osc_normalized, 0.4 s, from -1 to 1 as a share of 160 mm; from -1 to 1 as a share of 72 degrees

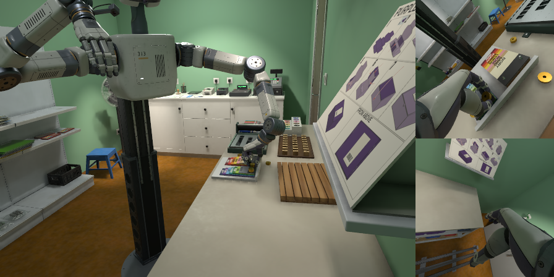R 457 -325 524, 0 0 -100, 100 0 0, 96, tips 15 -12 123, 21 106 124, 4 106 125, -13 107 122, -28 104 102. L 428 311 54, 0 0 -100, 96 28 0, 17, tips 15 -30 124, 23 -62 125, 7 -64 124, -10 -43 56, -22 -42 51. Base. Camera 1233 -605 559, -74 60 -29, 64 77 -5

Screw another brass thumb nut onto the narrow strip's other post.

[0.000, 0.000, 0.000, 0.000, 0.000, 0.000, -1.00, 0.000, 0.000, 0.000, 0.000, 0.000, 0.000, 0.000, 0.000, 0.000, 0.000, 0.000, 0.000, 0.000, 0.000, 0.000, -0.005, 0.004, -0.002, -0.001, -0.002, -0.670, 0.95, 0.000, 0.000, 0.000, 0.000, 0.000, 0.000, 0.000, 0.000, 0.000, 0.000, 0.000, 0.000, 0.000, 0.000, 0.000, 0.000, 0.000, 0.000]
